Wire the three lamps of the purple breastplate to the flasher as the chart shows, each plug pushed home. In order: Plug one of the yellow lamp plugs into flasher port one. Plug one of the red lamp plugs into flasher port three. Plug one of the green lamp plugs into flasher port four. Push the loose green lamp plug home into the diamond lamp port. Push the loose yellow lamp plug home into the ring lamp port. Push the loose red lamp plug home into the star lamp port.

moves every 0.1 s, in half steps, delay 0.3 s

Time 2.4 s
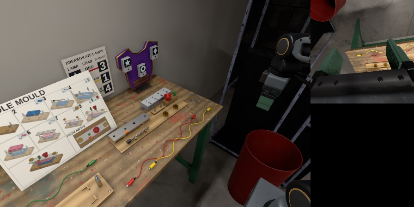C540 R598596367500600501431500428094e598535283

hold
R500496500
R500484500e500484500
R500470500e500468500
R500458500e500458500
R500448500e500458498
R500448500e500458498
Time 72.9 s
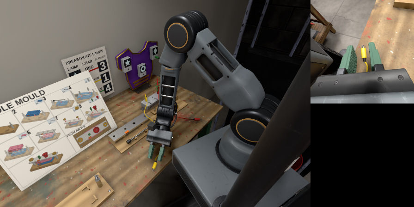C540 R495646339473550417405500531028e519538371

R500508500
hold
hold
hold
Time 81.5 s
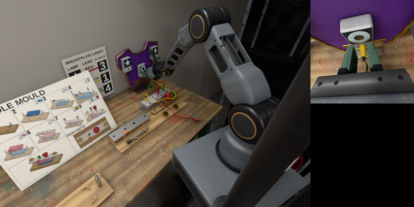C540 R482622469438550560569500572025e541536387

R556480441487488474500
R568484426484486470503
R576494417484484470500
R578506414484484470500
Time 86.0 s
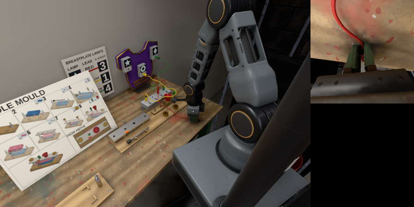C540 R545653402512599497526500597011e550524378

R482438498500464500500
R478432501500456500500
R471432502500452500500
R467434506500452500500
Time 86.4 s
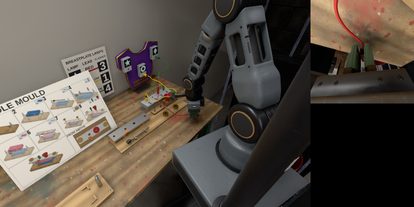C540 R543642402512599500506500600011e552517368

R460438509498450500500
R456442510498450500500
R454446514500450500500
R449450517500450500500
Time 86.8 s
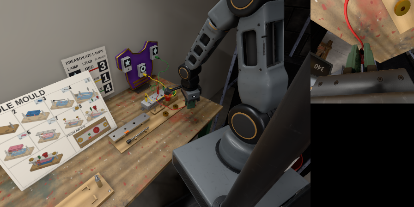C540 R536627402512599504470500595011e555511356

R447456519500450500500
R445460521500450502500
R443464523500452502500
R440466524500452500500
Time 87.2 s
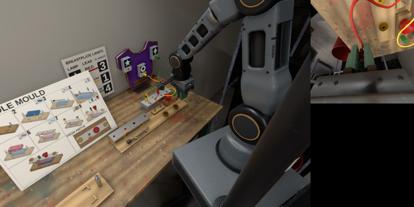C540 R523615406509599509433500574011e556510351

R438470528500450500500
R437474530500450500500
R437480532500450500500
R437484534500450500500
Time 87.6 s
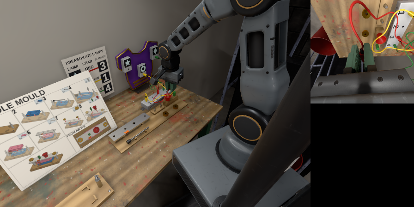C540 R512609411506599511413500549011e553511352

R439486536500450502500
R438488538500450502500
R438492538500450500500
R440496540500450500500
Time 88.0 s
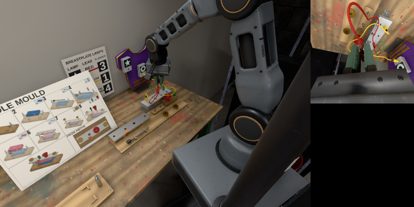C540 R498605418502599512401500513011e546514357

R442498543500450502500
R444502545500450502500
R446506545500450500500
R450508546500450500500
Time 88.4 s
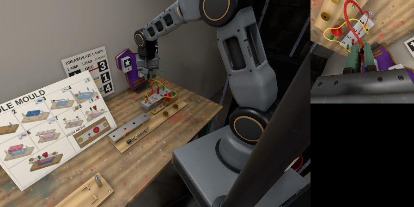C540 R485603426497599512403500476011e539520364

R458508543500454502500
R465510538502462502500
R471510533502470500500
R478508527500478500500
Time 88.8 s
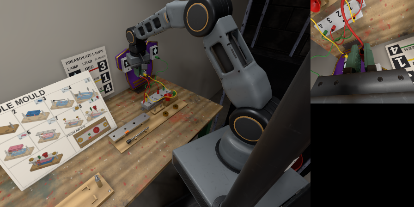C540 R474605436493599509418500443011e532528372

R485506520500484502500
R490506513500490500500
R495502507
hold
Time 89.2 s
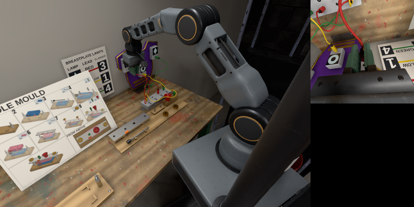C540 R469607442491599508430500429011e528535377

hold
hold
R499500506
R501502510
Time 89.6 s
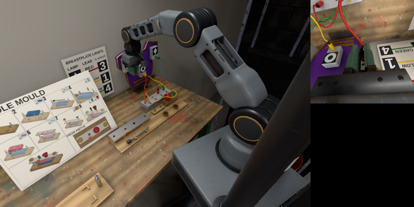C540 R469607443491599508431500428011e528536378

R500502514
R498502512
R495502509
R495500507
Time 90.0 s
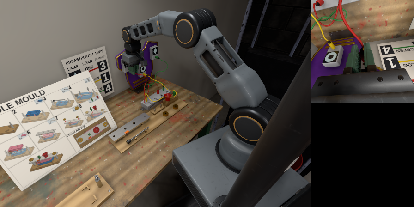C540 R468607445492599508431500428011e527538379

R493500507
R493500507
R493500507
R491500509
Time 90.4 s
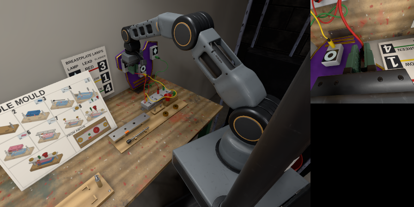C540 R467607446491599508431500428011e526540380

R488502511
R486502512502500502500
R484502514
R484502514
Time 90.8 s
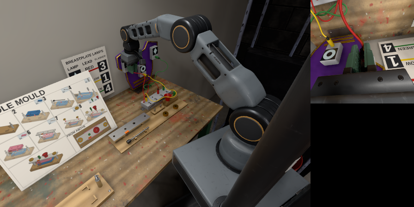C540 R466607447492599508431500428011e525542382

R488502511
hold
hold
R496500503
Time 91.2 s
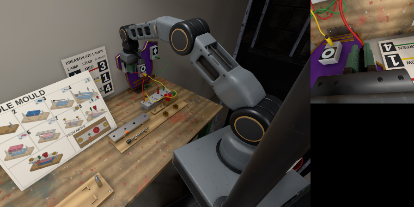C540 R465607448492599508431500428011e524544383

R502500498
R504500497
hold
R503498496
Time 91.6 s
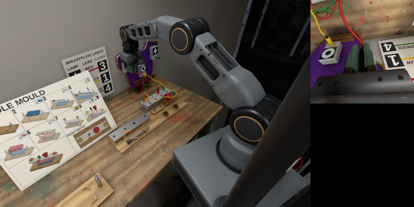C540 R465607448491599508431500428011e525542382

hold
R503498496498500500514
hold
hold
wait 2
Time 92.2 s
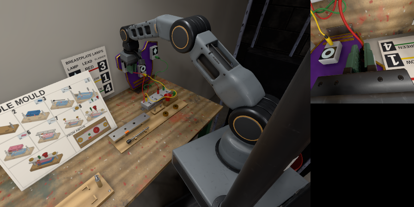C540 R465607448491599508431500428012e525542382

hold
hold
R507490493
R516478484
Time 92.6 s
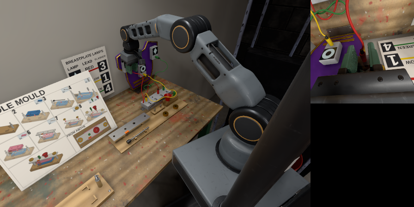C540 R466607448491599508431499428025e525542381

R530462474
R539454463
R549448452
R556448445
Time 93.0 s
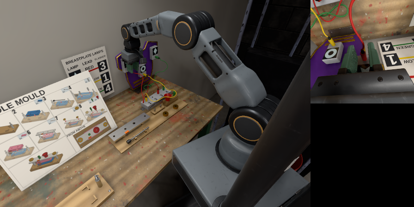C540 R470602444491599508431500428025e528536378

R553452449
R546460456
R533470468
R523478477
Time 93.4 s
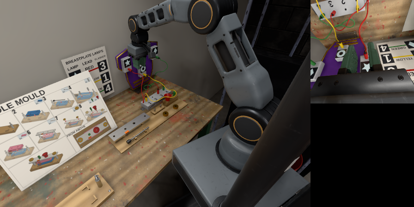C540 R480592434490599509431500428025e538522368

R512488487
hold
hold
hold
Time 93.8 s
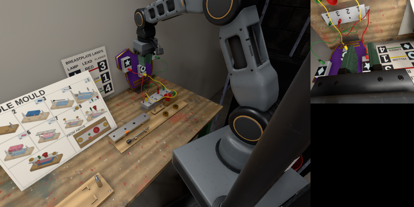C540 R486587428491599508431500428025e543517362

hold
hold
hold
hold
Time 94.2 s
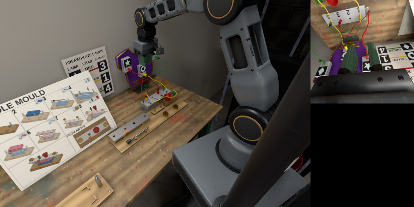C540 R486587428491599508431499428025e543517362

hold
hold
hold
hold
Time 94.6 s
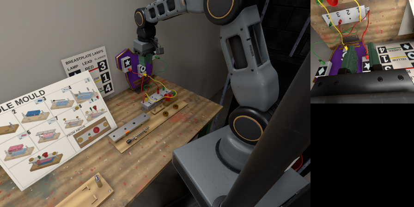C540 R486587428491599508431499428025e543517362

hold
hold
hold
hold
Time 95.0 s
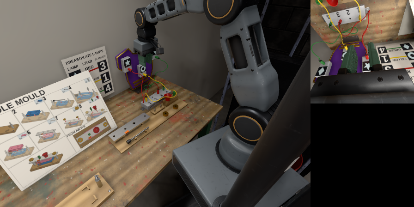C540 R486587428491599508431499428025e543517362

done
